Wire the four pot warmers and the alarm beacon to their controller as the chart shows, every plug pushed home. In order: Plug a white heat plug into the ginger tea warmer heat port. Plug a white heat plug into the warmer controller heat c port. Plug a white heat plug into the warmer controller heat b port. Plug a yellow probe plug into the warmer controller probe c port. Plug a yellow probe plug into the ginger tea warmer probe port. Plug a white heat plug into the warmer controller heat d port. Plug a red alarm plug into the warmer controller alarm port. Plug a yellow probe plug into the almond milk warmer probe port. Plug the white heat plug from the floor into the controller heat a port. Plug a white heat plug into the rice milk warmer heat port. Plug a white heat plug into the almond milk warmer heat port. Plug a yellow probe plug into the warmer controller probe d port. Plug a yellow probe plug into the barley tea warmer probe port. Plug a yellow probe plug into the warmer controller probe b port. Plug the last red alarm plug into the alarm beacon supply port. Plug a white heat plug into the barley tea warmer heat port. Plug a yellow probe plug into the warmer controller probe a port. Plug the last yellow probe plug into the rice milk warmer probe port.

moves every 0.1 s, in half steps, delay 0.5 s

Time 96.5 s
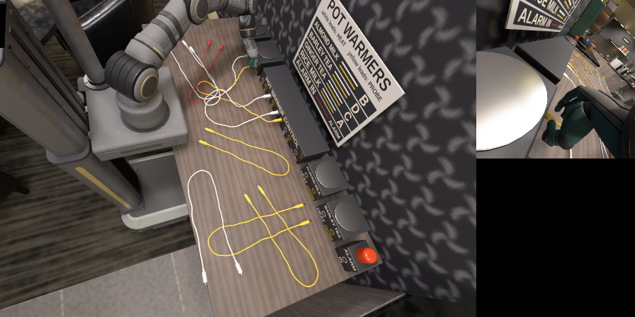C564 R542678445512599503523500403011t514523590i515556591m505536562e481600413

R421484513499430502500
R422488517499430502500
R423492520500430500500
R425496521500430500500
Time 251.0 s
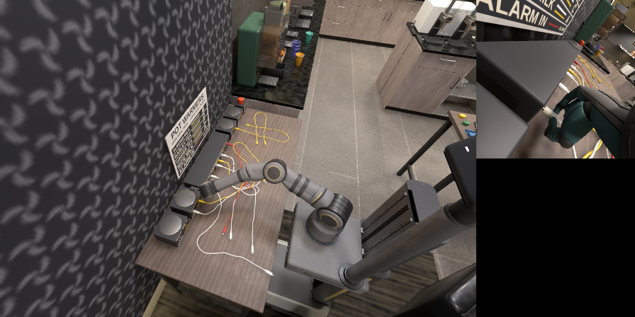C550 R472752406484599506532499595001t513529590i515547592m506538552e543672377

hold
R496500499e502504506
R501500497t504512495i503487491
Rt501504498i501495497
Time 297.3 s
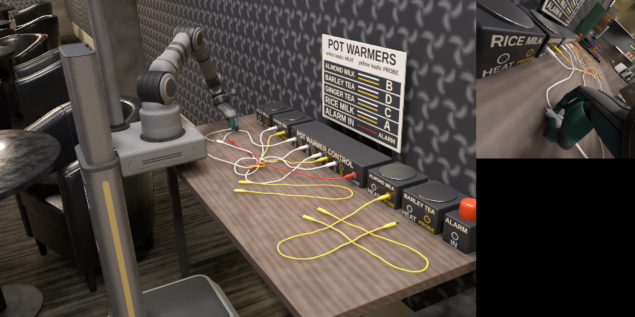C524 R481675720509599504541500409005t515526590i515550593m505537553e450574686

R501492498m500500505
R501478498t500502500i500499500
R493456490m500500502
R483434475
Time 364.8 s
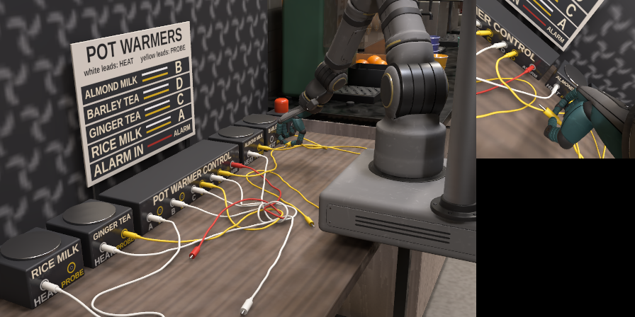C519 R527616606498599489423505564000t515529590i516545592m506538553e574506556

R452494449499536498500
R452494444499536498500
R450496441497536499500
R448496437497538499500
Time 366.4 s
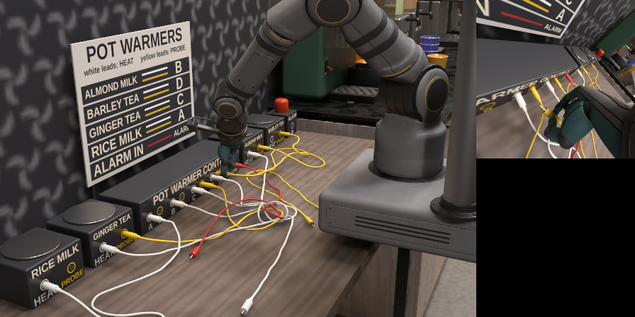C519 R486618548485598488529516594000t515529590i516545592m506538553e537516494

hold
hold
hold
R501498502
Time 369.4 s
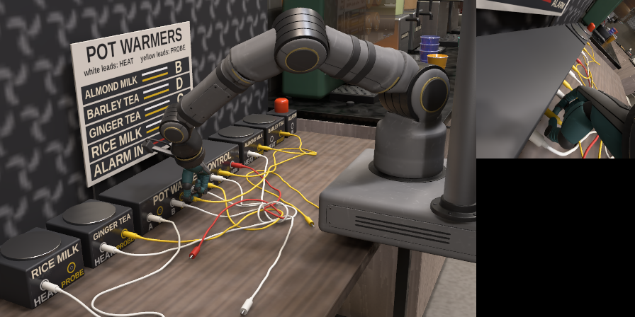C519 R471627546486598488551517584000t514529590i516545592m506538553e524533497

hold
hold
hold
R494500501
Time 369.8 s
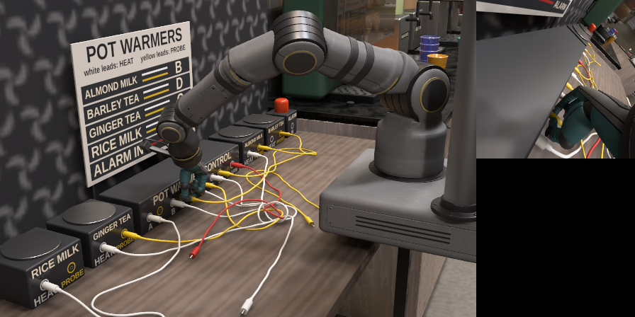C519 R470627547486598489551517584000t513529590i516545592m506538553e523534498

R499500498t504512494i503488491
Rt501504498i501495497
Rt499500500i500500501
R498498501t499498500i500501500
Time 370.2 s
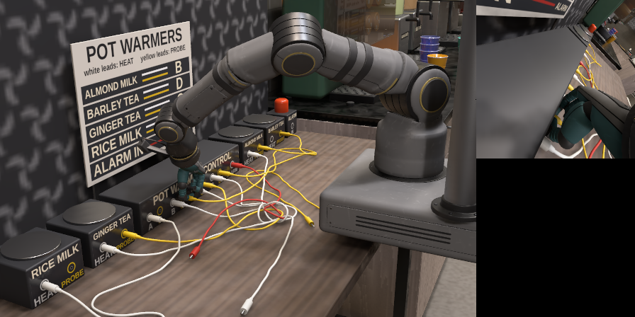C519 R469627547486598488551517584000t514529590i516545592m506538553e523535498

Rt500498500i500501500
Rt500497500i500501499
Rt500495500i499506499m500500501
Ri499508498m500499505
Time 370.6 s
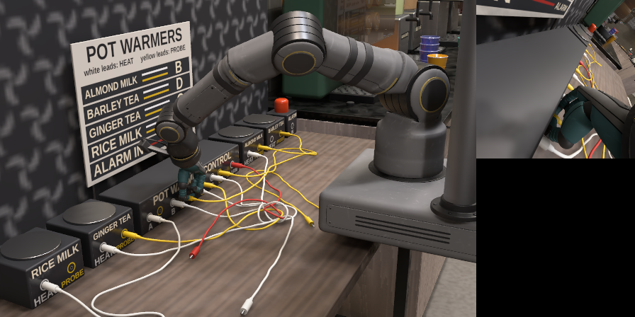C519 R469627547485598489551517584002t514528590i515547593m506538553e523534498

Rt500498501m500498506
R501500502t501501501i500503500m500499506
R501498502m500500505
R503486501i500499500
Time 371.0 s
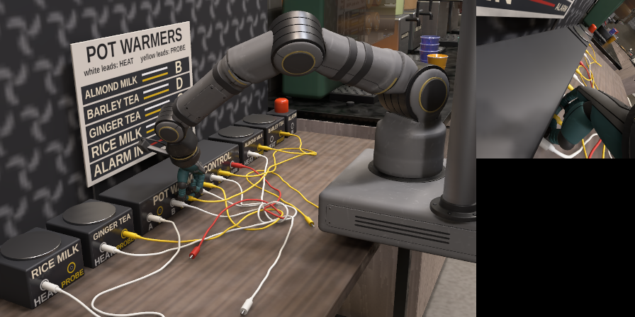C519 R469627547485598488551517584008t514524590i515551592m506538553e523534498

R504470500t500499500i500501500
R510456497i500501500m499500501
R519448494502500499500
R538448498510498497500
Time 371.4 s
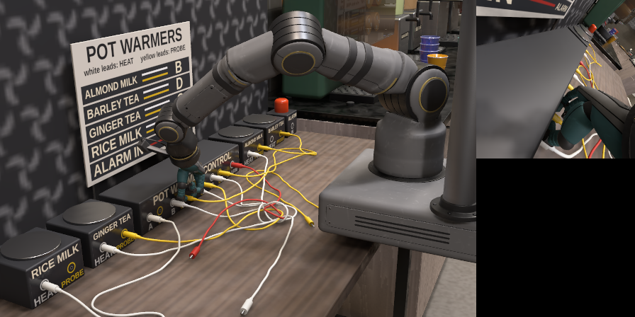C519 R469627547485598488551517584010t514524591i515556592m506536561e523534498

R557454505519496492500
R574470519523496492500
R583482532521496493500
R573494533515496494500
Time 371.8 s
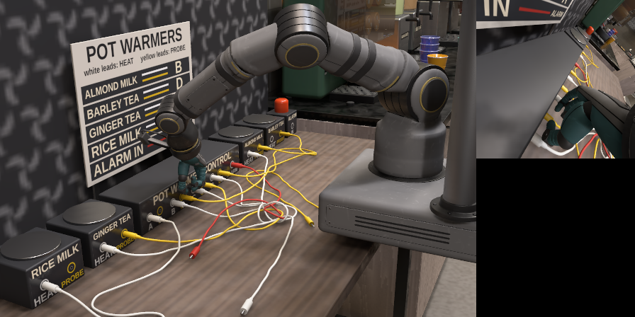C519 R471619546485598489551517585011t514523591i515557592m505536562e526529497

R554498528509498495500
R529500516
R514500508502500499500
hold
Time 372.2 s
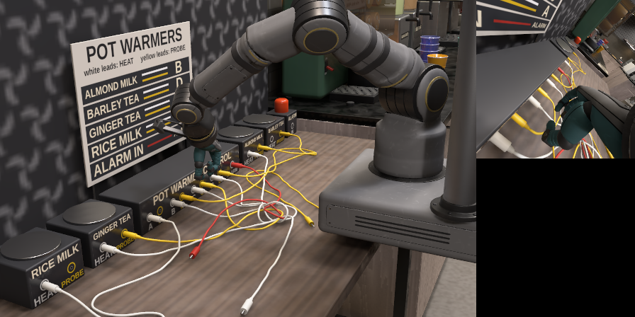C519 R485613550489599502549503587011t514523591i515557592m505536562e533523490

hold
hold
B497502500
B487506500
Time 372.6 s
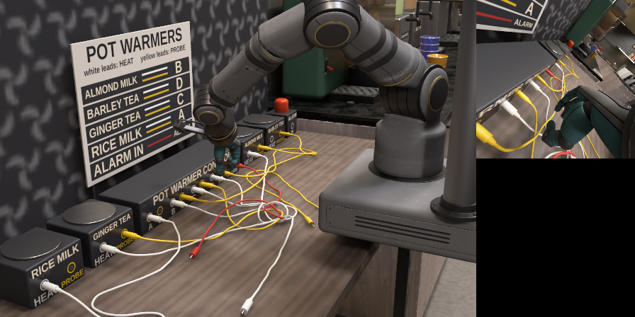C519 R490613553491599505548500588011t514523591i515557592m505536562e536521488

B474513500
B462520500
B454524500
B449526500
B449527500
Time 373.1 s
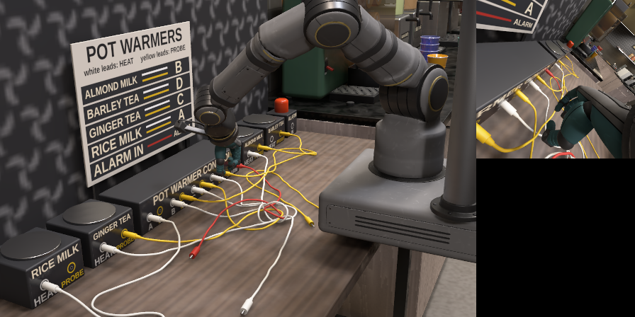C519 R490614552491599505548500588011t514523591i515557592m505536562e537521486

B452525500
B459521500
B470515500
B484509501
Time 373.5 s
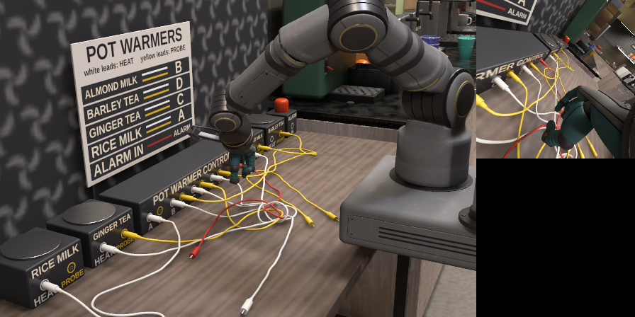C519 R501613536491599505548500588011t514523591i515557592m505536562e549521469

hold
hold
hold
hold
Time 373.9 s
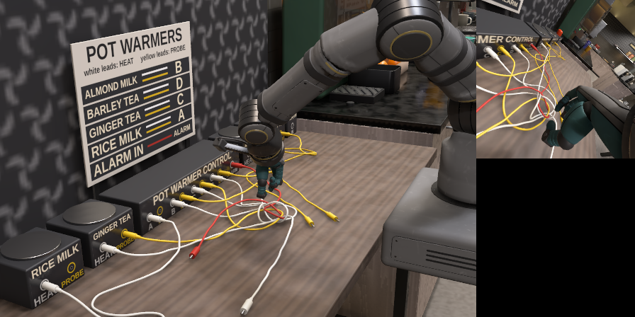C519 R515613517491599505548500588011t514523591i515557592m505536562e560521453

hold
hold
hold
R496496500500486500500
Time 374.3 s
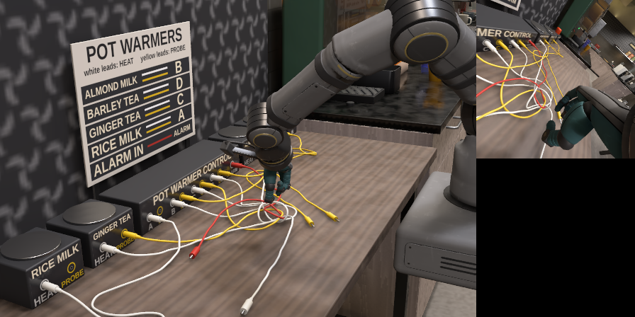C519 R515613516491599505548500588011t514523591i515557592m505536562e561521451

R490494499500472500500
R475492495500452500500
R461492491500438500500
R447494486500428500500
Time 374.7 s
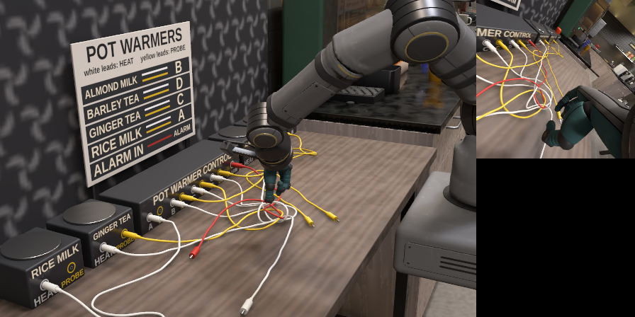C519 R515613516491599505548500588011t514523591i515557592m505536562e561521451

R441496484500426500500
R437498484500426500500
R434500483498426501500
R432504484498426501500
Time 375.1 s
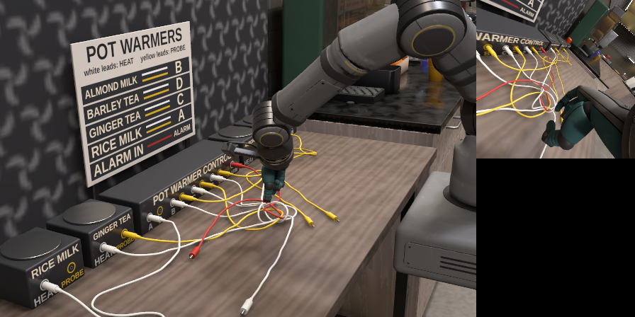C519 R510612514490599502517500599011t514523591i515557592m505536562e563519451

R431506483499426503500
R434508483499426503500
R434512483498426501500
R435516485498426501500
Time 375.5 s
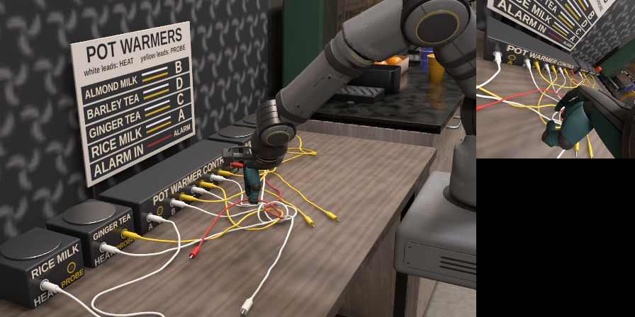C519 R499612511491600498475500597011t514523591i515557592m505536562e564515455

R438518486498426501500
R445524487498428501500
R454526491496434502500
R469524494496450502500
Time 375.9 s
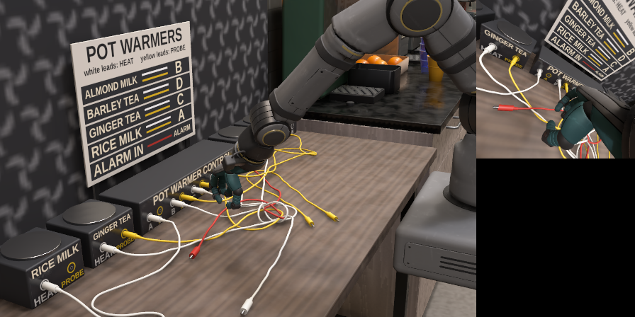C519 R486614507494600493429501571011t514523591i515557592m505536562e561513467

R482518501497466504500
R494512501499482503500
R499506503498492501500
hold
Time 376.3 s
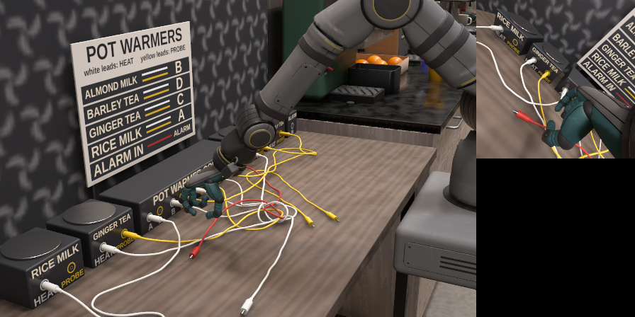C519 R476619504498600491406501533011t514523591i515557592m505536562e557516489

R501500502
hold
R501502497
R502512487500506500500
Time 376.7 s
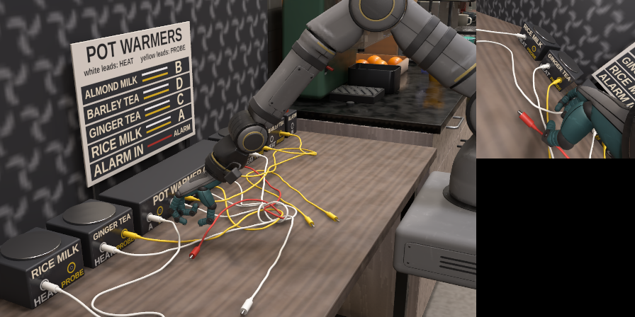C519 R475621504498600490402500522011t514523591i515557592m505536562e557519499

R505524475500510500500
R506538469498516501500
R507546471498518501500
R504542482500514500500
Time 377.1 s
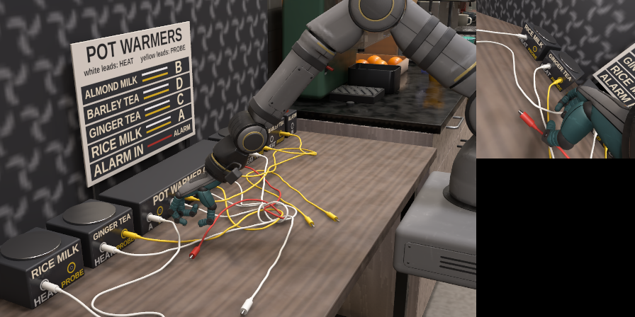C519 R475622503498599490403500522011t514523591i515557592m505536562e557519500

R501532493
R500522500
R502516504
hold
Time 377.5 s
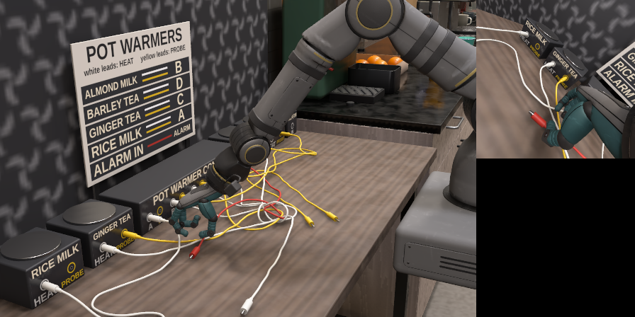C519 R476629498497599489405501532011t514523591i515557592m505536562e552521488

hold
hold
Rt501503500i500497500
Rt500505500i500495500
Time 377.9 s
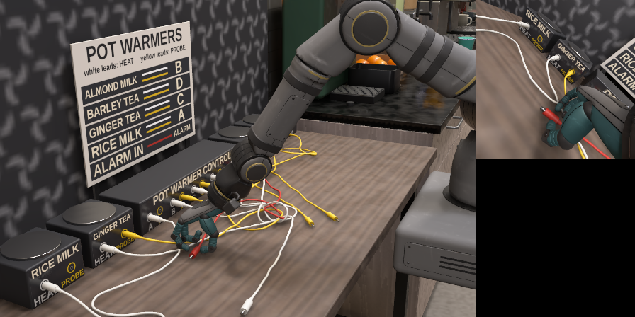C519 R476633497497599490406500533011t514523591i515557592m505536562e549525484

hold
R501502502500500500500t500503500i500495500
Ri501494500
hold
Rt500501499i501494499
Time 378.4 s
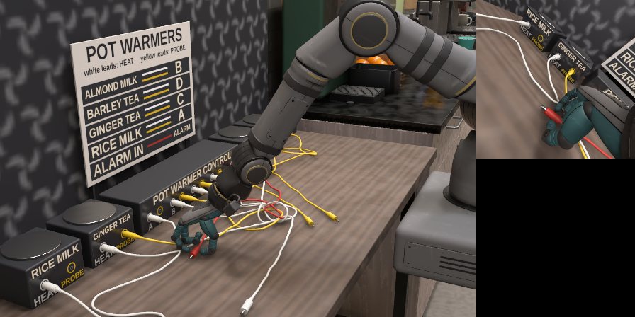C519 R476633497497599490406500533007t514526591i514555592m505536562e549525483

Rt500497499i500498499
Rt500501499i500496498
Rt501504498i501494497m501500498
Rt501507498i501493497m501500497
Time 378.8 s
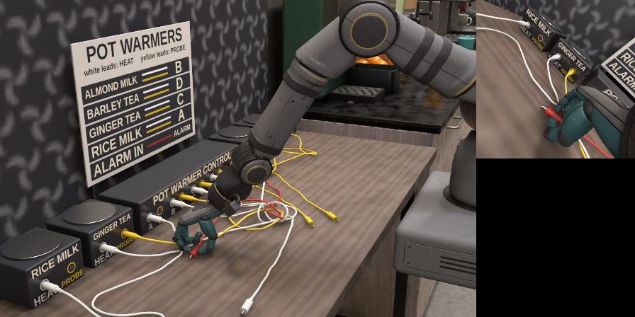C519 R476633497496599490406500533003t514528591i515550593m505536562e549525483

R500498500
Ri501494497m500500497
Rm500500497
Rt501506497
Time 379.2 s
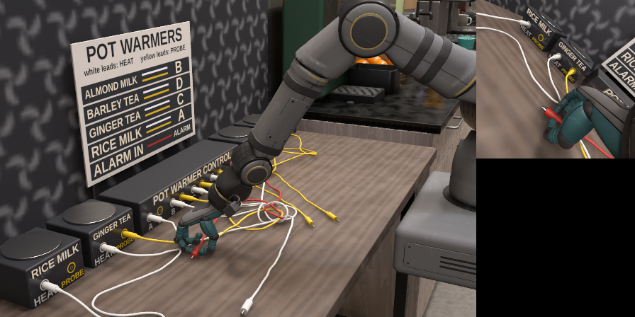C519 R476633497497599490406500533002t515527590i515548591m505536561e549525483

Rt501507497i501494497m500500497
R501498502t501508496i502492496
R501492502t502513493i503487492m500501498
R501482502t502517491i503484490
